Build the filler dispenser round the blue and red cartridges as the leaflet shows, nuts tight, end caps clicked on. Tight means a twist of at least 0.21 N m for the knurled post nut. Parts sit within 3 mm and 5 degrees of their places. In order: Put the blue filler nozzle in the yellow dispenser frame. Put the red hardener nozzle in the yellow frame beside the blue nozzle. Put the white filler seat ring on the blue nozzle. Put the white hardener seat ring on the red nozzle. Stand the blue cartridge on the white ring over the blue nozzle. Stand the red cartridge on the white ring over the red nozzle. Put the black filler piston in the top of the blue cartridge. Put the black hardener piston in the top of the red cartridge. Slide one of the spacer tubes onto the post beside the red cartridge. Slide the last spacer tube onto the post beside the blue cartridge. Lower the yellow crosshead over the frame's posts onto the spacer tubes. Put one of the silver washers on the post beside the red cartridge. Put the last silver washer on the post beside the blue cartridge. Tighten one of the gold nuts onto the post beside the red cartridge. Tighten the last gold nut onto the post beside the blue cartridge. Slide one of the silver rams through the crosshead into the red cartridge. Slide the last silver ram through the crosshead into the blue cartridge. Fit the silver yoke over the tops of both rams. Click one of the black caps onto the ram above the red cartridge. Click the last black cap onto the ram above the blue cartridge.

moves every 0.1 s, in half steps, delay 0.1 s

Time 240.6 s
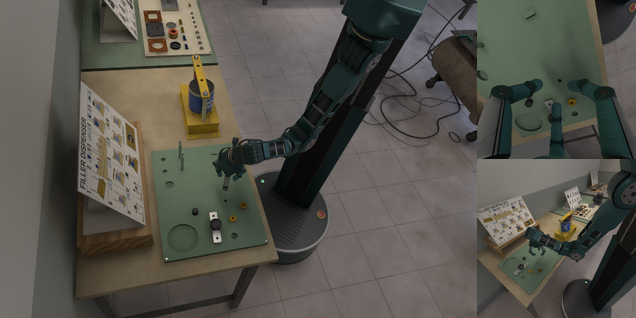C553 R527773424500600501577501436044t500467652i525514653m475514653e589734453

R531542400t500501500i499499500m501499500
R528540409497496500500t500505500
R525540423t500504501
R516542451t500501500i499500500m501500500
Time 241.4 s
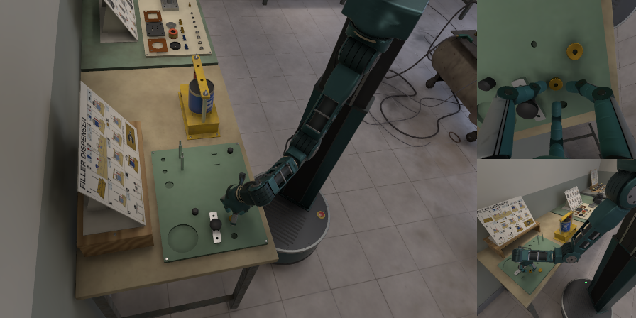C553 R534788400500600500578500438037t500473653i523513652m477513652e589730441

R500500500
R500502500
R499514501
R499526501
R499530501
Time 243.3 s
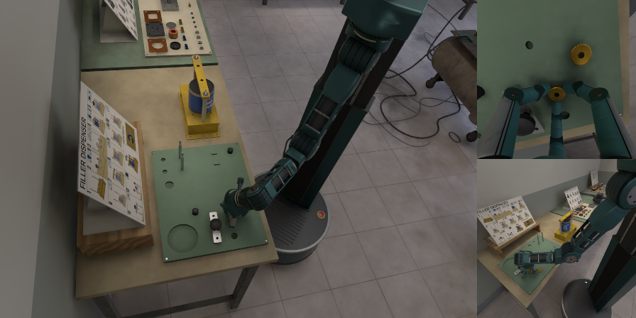C553 R534796400500600500578500438025t500480653i518511653m482511653e589730440

Rt500505497i494496497m507496497
Rt500509495i489493494m512493494
Rt500512495i486492493m514492493
R498492507t500511495
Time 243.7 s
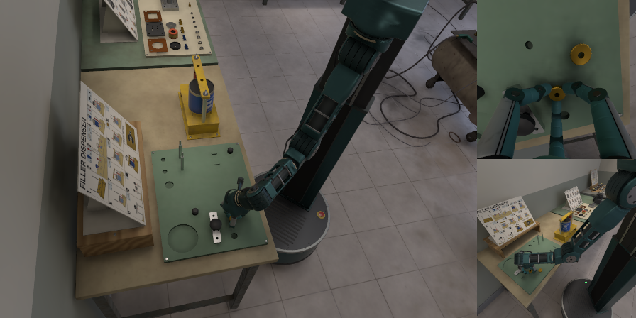C553 R534796400500600500578500438022t500482652i517510652m483510652e589730440

R495476518
R491462539500502500500
R485456568500506500500
R479456590500508500500
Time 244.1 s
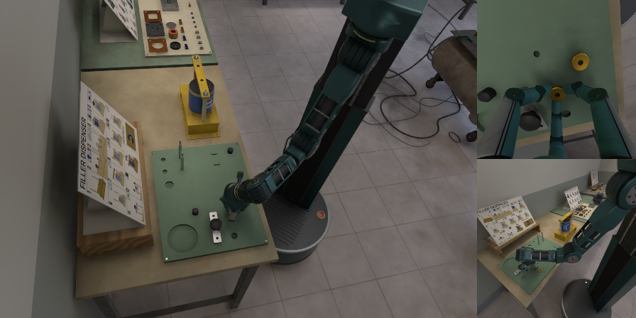C553 R533791406500600500578500437021t500482652i517510652m483510652e590731443

R477454603501510499500
R480454606503510500500
R484454604503510500500
R487454604500510500500
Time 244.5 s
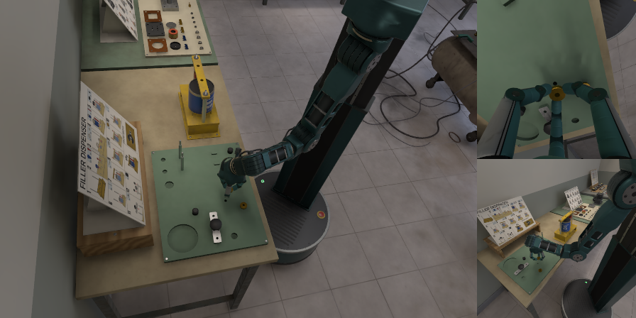C553 R528782426500600500573500432021t500482652i517510652m483510652e592735454

R487454604500510500500
R487456607503510500500
R488454606503510500500
R488454606501510499500
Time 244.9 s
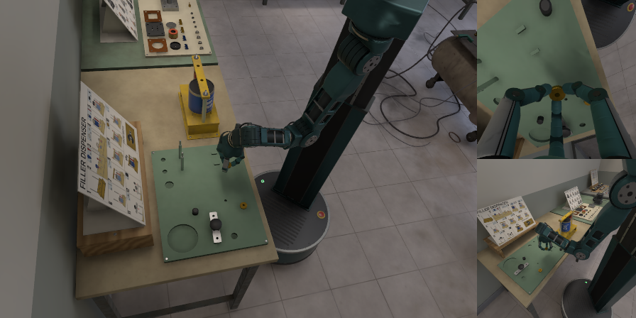C553 R526772448500600500568500427021t500482652i517510652m483510652e594737462

R488454606500510500500
R488454606501510501500
R488452606503510500500
R487452604503510500500
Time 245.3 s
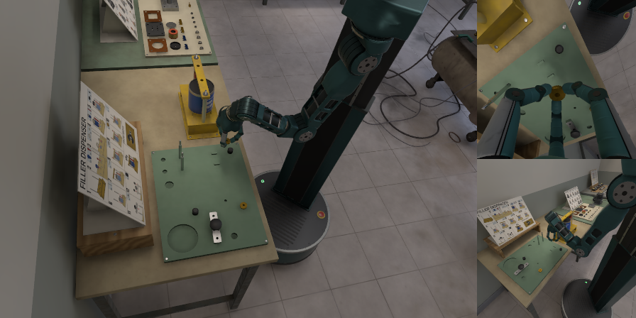C553 R524763470500600499563500422021t500482652i517510652m483510652e592737467

R484454604501510499500
R484454604501508499500
R483454606501506499500
R478454604501504501500t500509496i486492493m514494493
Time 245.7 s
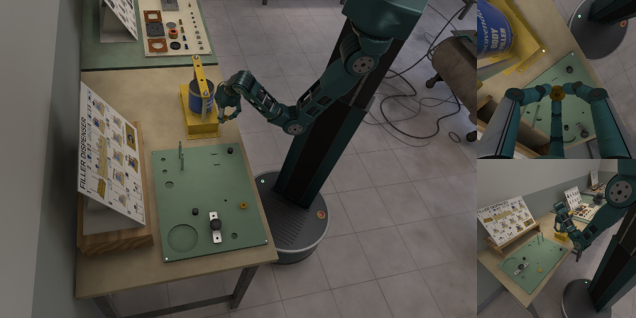C553 R521753492501600500558499419021t500482652i517510652m483510652e584735473

R477454603
R474456603501502501500m514494493
R471460606m513494493
R466464606501498499500m513494493
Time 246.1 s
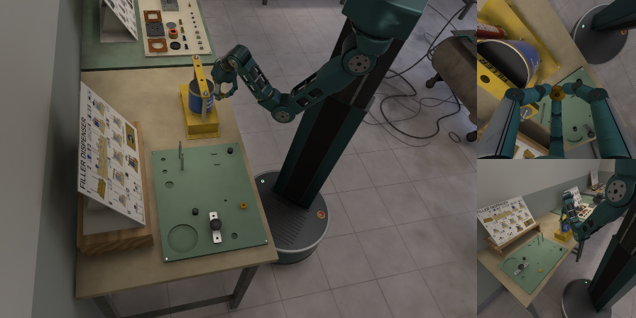C553 R516744513500600500556500417021t500482652i517510652m483510652e575730483

R462468604501496499500m513494493
R457470603501494501500m513494494
R453470601501494501500m513494494
R447468598501492501500m513494494
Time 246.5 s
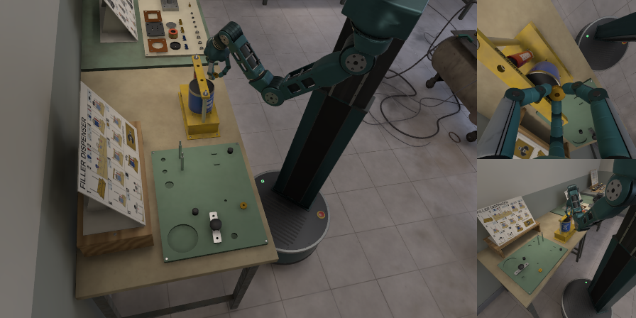C553 R508738535501600500559499419021t500482652i517510652m484510652e565721496

R442470595501490501500m513494494
R438472591501490501500m513494494
R436472584501490501500m513494493
R442480567503490503500m514494493
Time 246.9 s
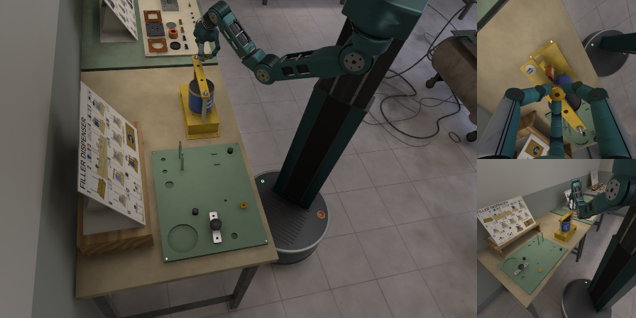C553 R496732554502600500564499423021t500482652i517510652m483510652e557707508

R457492547501492504500m514494493
R474502525m513495494
R489502508501498501500m513495494
R496502499m513495494
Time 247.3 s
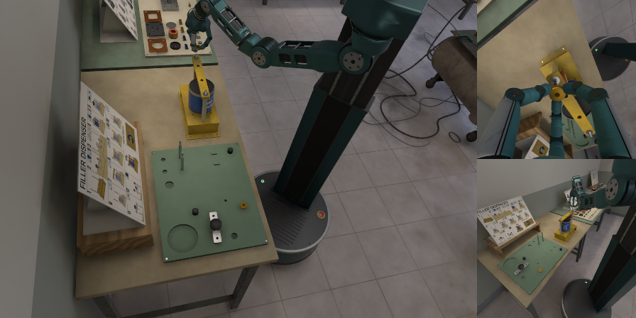C553 R488730563501600500568499426021t500482652i517510652m484510652e551694515

Rm513495493
Rm513495493
Ri486492492m513495493
R500502500m513495494
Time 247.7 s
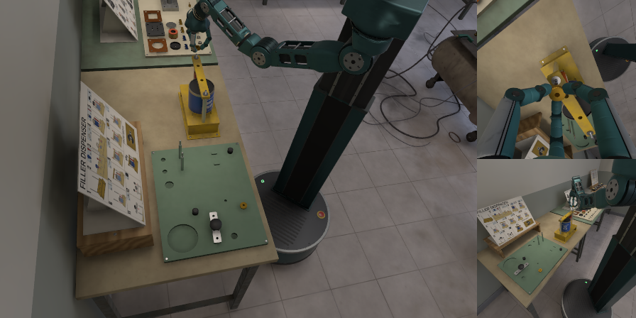C553 R488731563501600501568500427021t500482652i517510652m484510651e551694515

R499512501499500499500m513495494
R497522500497500497500i486492493m513495494
R497524500m513495494
R497524500m513495494
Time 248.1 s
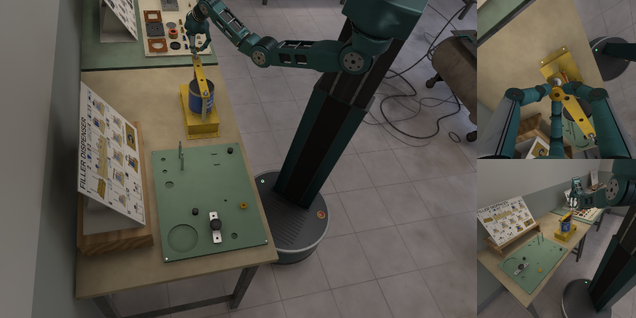C553 R487733563502600499568498427021t500482652i517510652m483510651e551694515

R500520500m513495494
R501518499m513495494
R500516500m513495494
R501518499m513495494
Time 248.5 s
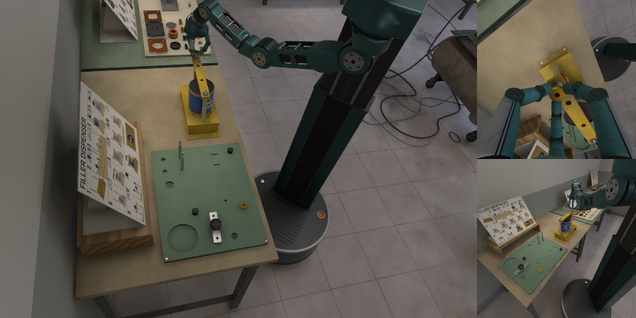C553 R487737563502600499568498427021t500482652i517510652m483510651e551695515

R501512499501500501500m513495494
R504508499501504504500m513495494
R501504499501522504500m513495494
R501500499500544503500m513495495
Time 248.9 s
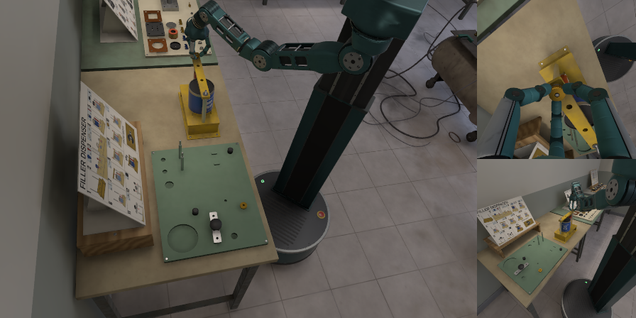C553 R487740563500600500566500425021t500482652i517510652m483510651e553697514

R501500499500556500500m513495495
R501500499500556500500m513495494
R501500499501536499500m514495494
R500500497501516499500m514495494
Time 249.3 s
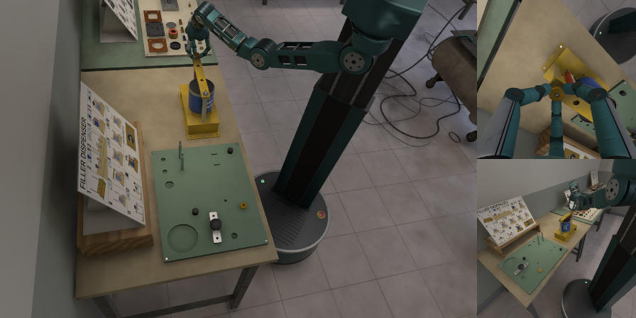C553 R488740563499600500535500406021t500482652i517510652m483510652e550694513

Rm513495494
Rm513496494
R501500496t500507497i489493495m510497496
R504500487t500502499i496498499m504499499
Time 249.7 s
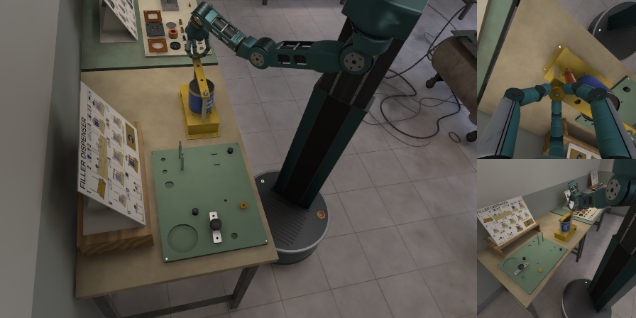C553 R488740563500600501532501405021t500482652i517510652m484510652e549693512

R512498478t500499500i501500500m499500500
R527498474i502501500m499501500
R544500479t500503498i503502500m497502500
R542502504t500506497i503502500m497502500
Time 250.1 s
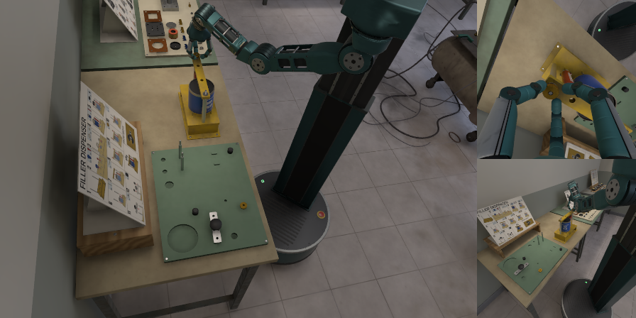C553 R490739561499600502532502405029t500471655i518510652m483510652e551698510

R522502526t500504497i504503500m496503500
R487500532
R461500526t500497500m497502500
R458500535i501501501m498501501
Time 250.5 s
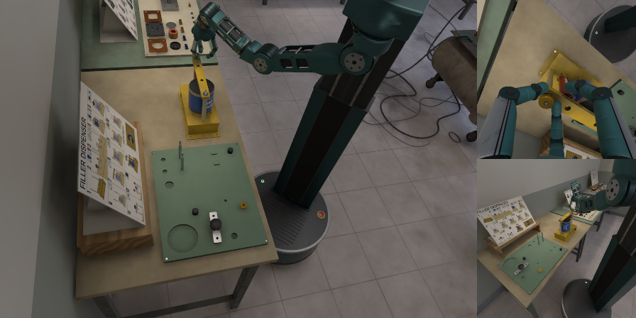C553 R493740564501600500533500405034t500475652i522513652m477513652e553699512

R469498546
R473500532m504498499
R466498508m506497498
R472496480m502499499
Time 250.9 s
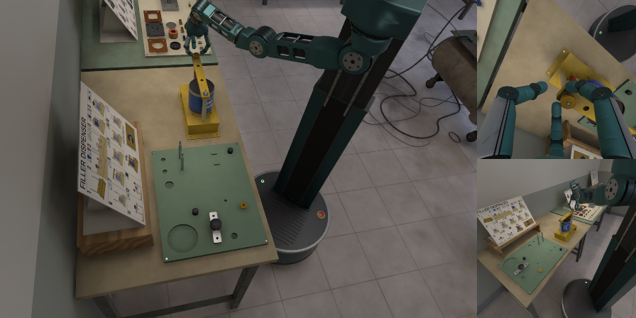C553 R486740570501600500532500405036t500474652i523513653m476514653e547685517

R492496466
R504504458
R489504449i499499499
R477502447i496498498
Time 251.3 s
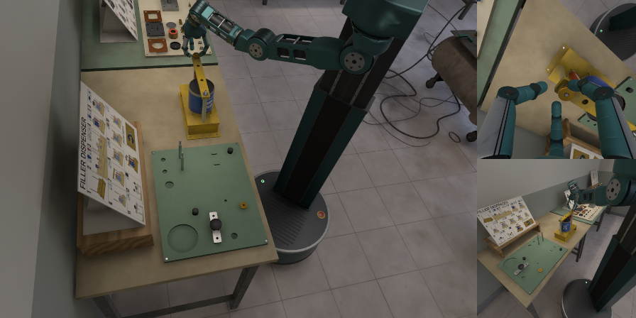C553 R485739565500600501532501405039t500474652i527516654m478513652e546686514

R491500453499500501500i493496497
R517502466i492495497
R538504499i498499499
R542498523i500500501
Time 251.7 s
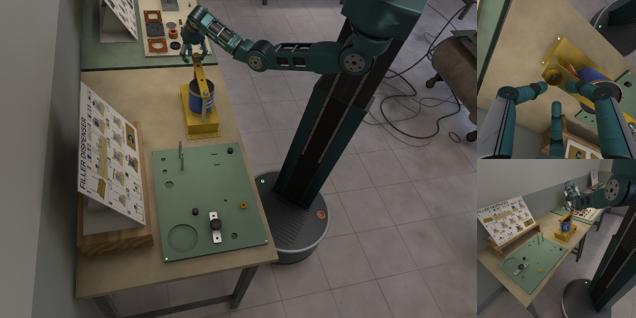C553 R484740556500600501533501405035t500474652i522513651m478513652e547693509

R549498522i501501501
R559502510
R548502515t500507498
R521500530t500509498
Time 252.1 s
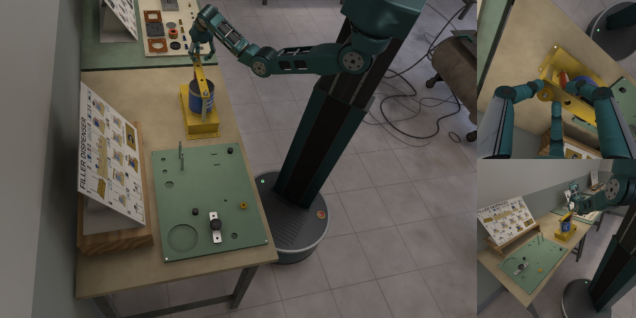C553 R493740560499600500533501405039t500469653i522513652m478513652e553701510

R485498531t500504499
R459500523t500500501
R457500533
R470502546
